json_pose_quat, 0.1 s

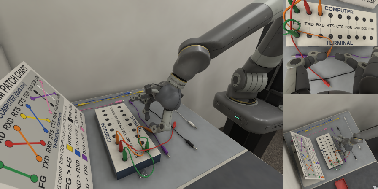R 613 83 873, 43 -12 -90, 10 -98 18, 22, tips 0 -24 158, 30 125 157, 0 22 160, -30 125 157. Base. Camera 766 480 1213, -26 -85 -46, -96 29 1
{"arm": {"position": [0.613, 0.083, 0.873], "rotation": [0.075, 0.971, 0.070, 0.216], "gripper": 0.022, "thumb": [0.000, -0.024, 0.158], "index": [0.030, 0.125, 0.157], "middle": [0.000, 0.022, 0.160], "ring": [-0.030, 0.125, 0.157]}, "base": [0.000, 0.000, 0.000]}

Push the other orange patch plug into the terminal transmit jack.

{"arm": {"position": [0.617, 0.084, 0.846], "rotation": [0.075, 0.968, 0.079, 0.224], "thumb": [0.000, -0.024, 0.157], "ring": [-0.030, 0.124, 0.157]}}
